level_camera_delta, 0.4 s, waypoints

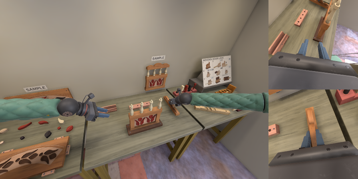R 342 624 660, -13 76 64, 98 -1 21, 18. L -175 477 405, 69 63 36, 46 1 -89, 35. Camera 686, 0 59 81, 100 0 0

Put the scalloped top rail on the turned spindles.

R477354484499447501482 L500500500500500500500
